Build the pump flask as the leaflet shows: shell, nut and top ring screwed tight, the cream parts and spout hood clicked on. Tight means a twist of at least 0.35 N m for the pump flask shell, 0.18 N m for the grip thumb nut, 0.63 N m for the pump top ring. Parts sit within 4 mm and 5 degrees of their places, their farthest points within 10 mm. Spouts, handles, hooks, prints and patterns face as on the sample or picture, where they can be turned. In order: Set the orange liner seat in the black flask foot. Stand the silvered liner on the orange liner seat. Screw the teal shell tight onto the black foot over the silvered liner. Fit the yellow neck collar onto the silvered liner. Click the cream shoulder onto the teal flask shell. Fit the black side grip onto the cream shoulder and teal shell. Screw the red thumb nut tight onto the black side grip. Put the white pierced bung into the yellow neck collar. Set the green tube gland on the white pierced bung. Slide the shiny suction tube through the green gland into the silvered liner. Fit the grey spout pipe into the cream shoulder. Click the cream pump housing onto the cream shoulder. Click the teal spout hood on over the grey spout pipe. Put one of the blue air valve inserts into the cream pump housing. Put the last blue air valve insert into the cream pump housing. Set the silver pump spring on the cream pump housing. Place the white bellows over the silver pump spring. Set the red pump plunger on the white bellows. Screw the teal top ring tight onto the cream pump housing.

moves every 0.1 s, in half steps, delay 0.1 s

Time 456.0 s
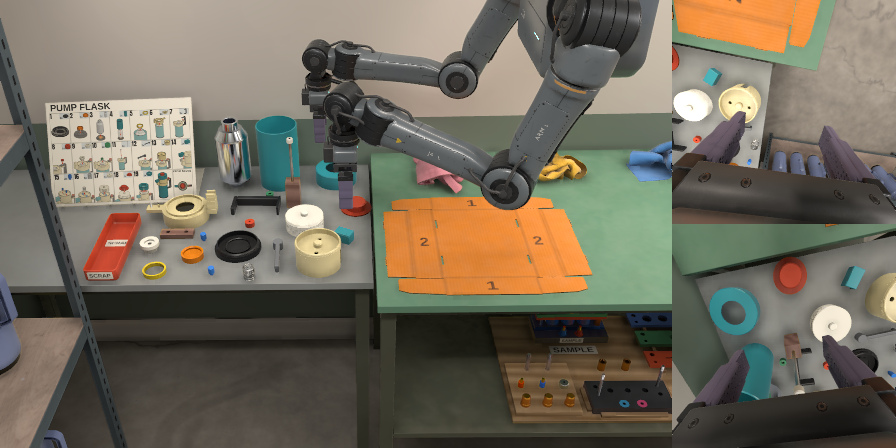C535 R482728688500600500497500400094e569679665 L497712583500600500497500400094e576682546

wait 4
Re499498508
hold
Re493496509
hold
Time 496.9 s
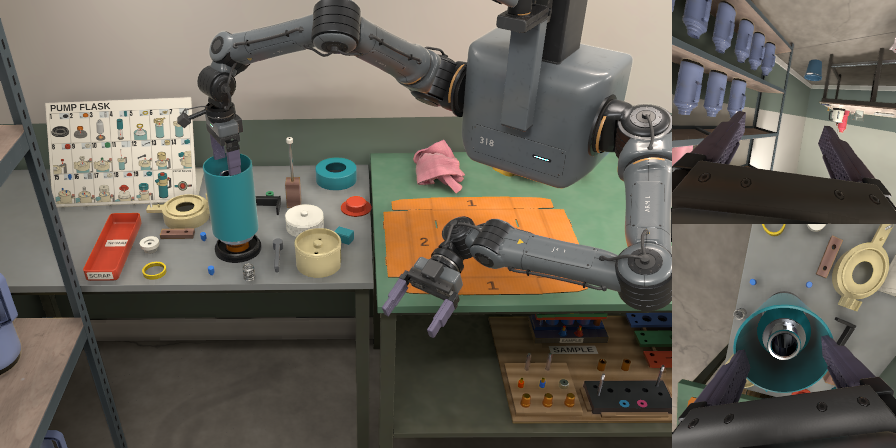C535 R425726634500600500452500588092e493629610 L525740509443539428578500438094e627703495

R500550502
R500534500
R500520500
R500508498
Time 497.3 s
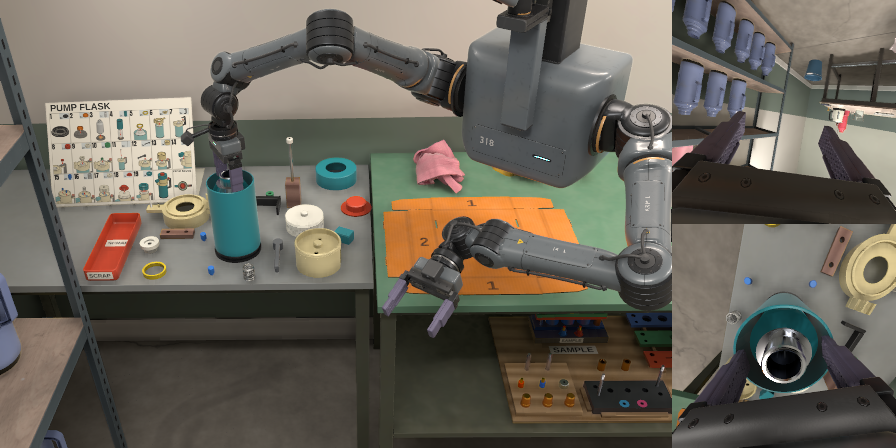C535 R425734634500600500452500588092e490633609 L525740509442539428578500438094e627703495

hold
hold
hold
R500500500500522500500
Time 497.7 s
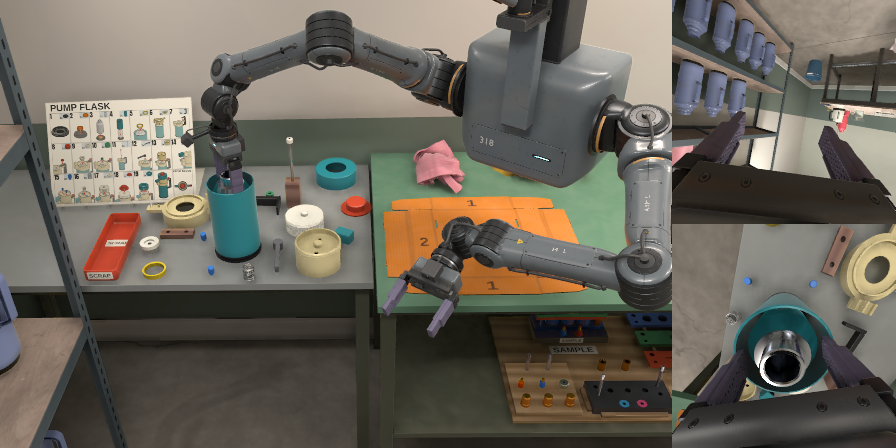C535 R425734634500600500452500588092e490633609 L524740509442539428578500437094e627703495

R500502500500546500500
R500502500500572500500
R500502500500596500500
R500502500500608500500
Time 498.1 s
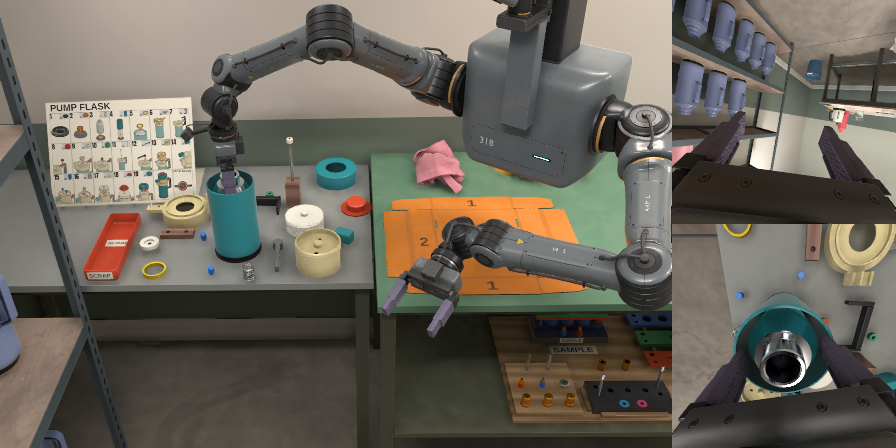C535 R425734634500600500504500600092e491629613 L524740509442539428578500437094e627703495

R500502500500610500500
R500502500500610500500e501472538
R500502498500610500500
R500502498500612500500
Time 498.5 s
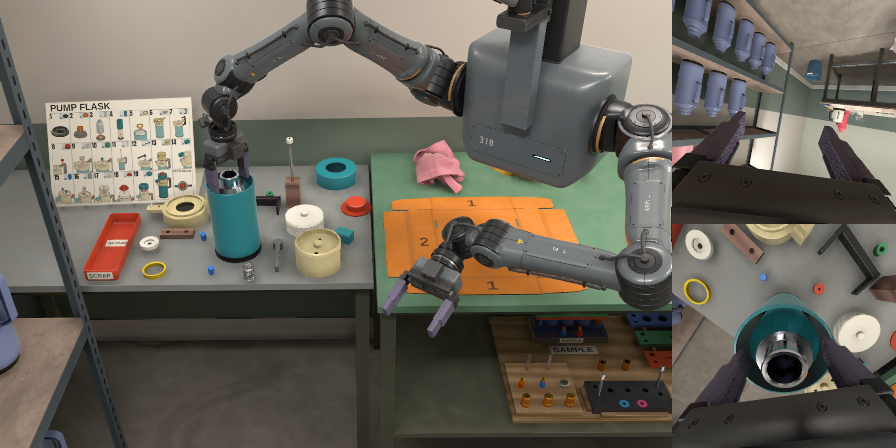C535 R425735634500600501579499562092e491623620 L524740509442539428578500437094e627703495

R500502500498610500500
R500502500498610500500
R500502498498610500500
R500502500498610500500
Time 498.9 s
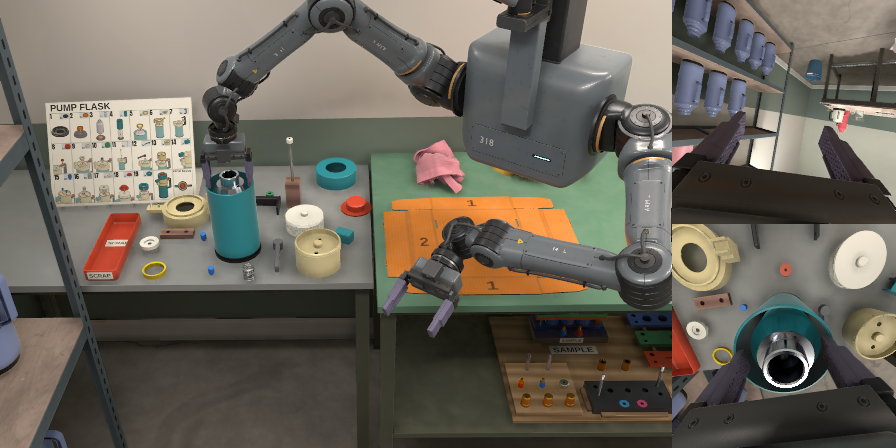C535 R425735634500600500598500481092e491620628 L524740509442539428578500437094e627703495

R500502500498610500500
R500502500500608500500
R500502500500602500500
R500502500498580502500
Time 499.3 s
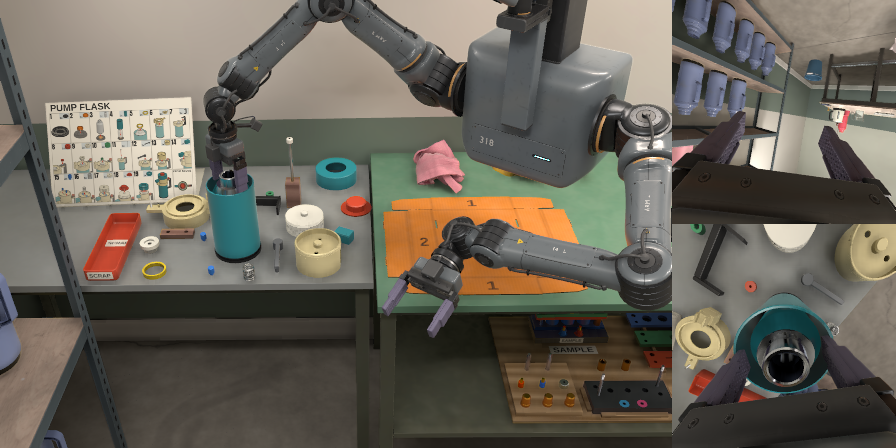C535 R425735634501600500552500415092e491618637 L524740509442539428578500437094e627703495

R500502500500552502500
R500502500500526500500
hold
hold
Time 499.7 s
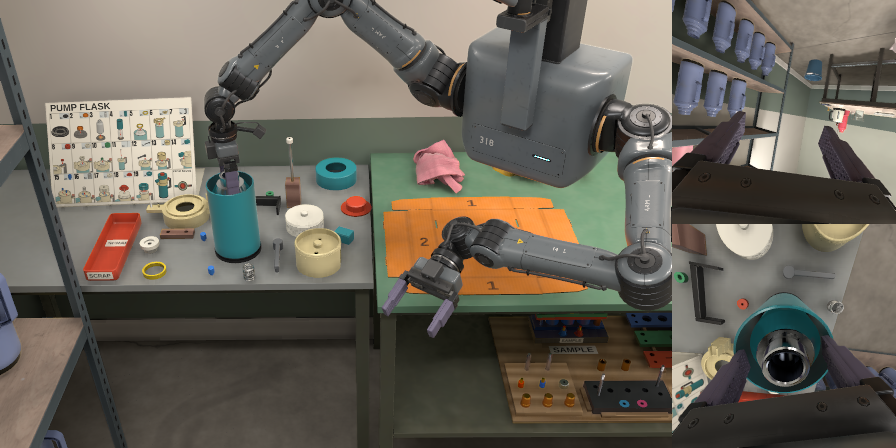C535 R425735634500600500529500404092e490617640 L524740509442539428578500438094e627703495

hold
R500502500500498500493
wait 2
R500502500500500500504
R500502500500500500506
hold
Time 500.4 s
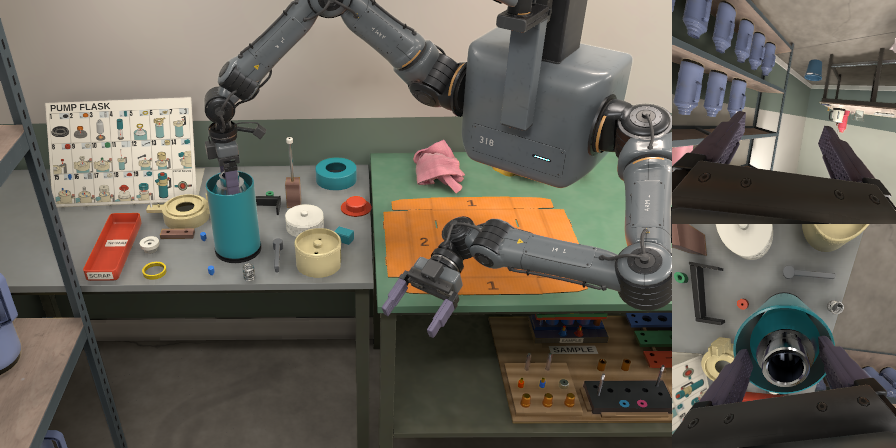C535 R425735634500600500529500404085e490618640 L524740509442539428578500438094e627703495

R500492500
R500484500
R500478500
R500478500
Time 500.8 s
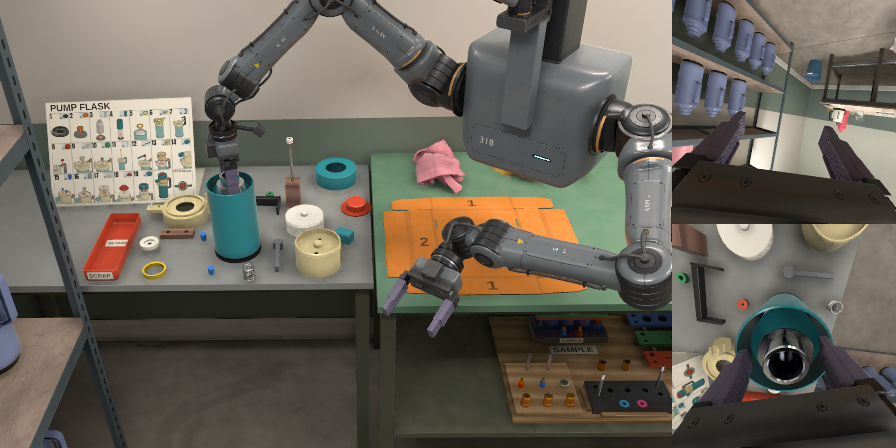C535 R425733634500600500529500404085e492616640 L524740509442539428578500437094e627703495

R500484500
hold
hold
hold
